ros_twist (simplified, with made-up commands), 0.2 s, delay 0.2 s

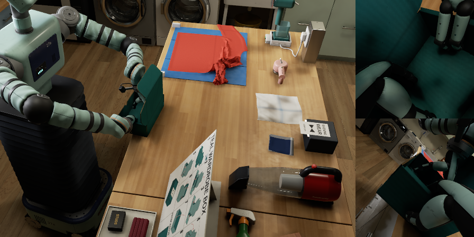R 486 -61 922, -2 23 -97, -2 97 23, 9, tips 13 37 102, 18 57 104, 4 59 103. L 482 60 928, -36 4 -93, -93 10 36, 60, tips 13 -3 105, 17 -75 106, 4 -76 106. Base. Camera 1010 -1021 1966, -23 71 -67, 94 33 2

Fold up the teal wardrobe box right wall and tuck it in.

right_twist: {linear: {x: 0.000, y: 0.000, z: 0.000}, angular: {x: 0.00, y: 0.00, z: 0.00}}
right_gripper: {position: 0.000}
right_thumb: {thumb_x: 0.000, thumb_y: 0.000, thumb_z: 0.000}
right_index: {index_x: 0.000, index_y: 0.000, index_z: 0.000}
right_middle: {middle_x: 0.000, middle_y: 0.000, middle_z: 0.000}
left_twist: {linear: {x: 0.000, y: 0.002, z: 0.000}, angular: {x: 0.00, y: 0.00, z: 0.00}}
left_gripper: {position: 0.065}
left_thumb: {thumb_x: 0.000, thumb_y: 0.000, thumb_z: 0.000}
left_index: {index_x: 0.000, index_y: 0.000, index_z: 0.000}
left_middle: {middle_x: 0.000, middle_y: 0.000, middle_z: 0.000}
cmd_vel: {linear: {x: 0.000, y: 0.000}, angular: {z: 0.00}}
